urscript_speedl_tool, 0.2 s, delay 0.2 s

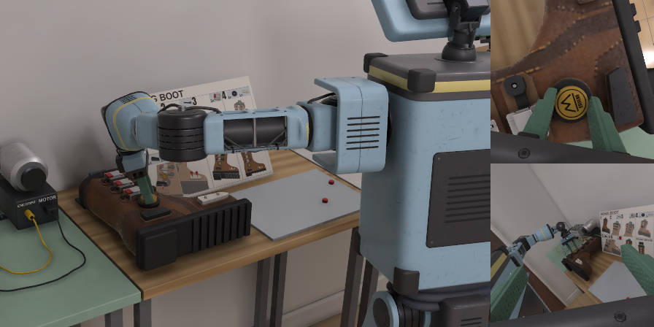R 577 492 1896, -99 7 -14, -11 35 93, 110. L -189 840 1610, 30 96 2, 9 -1 -100, 37. Base. Camera 978, 2 42 91, 100 -5 0

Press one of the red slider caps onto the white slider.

speedl(in_tool([0.000, 0.000, 0.000, 0.00, 0.00, 0.00]), a=5) # right
rq_move(0) # right
speedl(in_tool([0.037, -0.005, -0.055, 0.00, 0.00, 0.00]), a=5) # left
rq_move(135) # left
set_base([0.000, 0.000, 0.00])
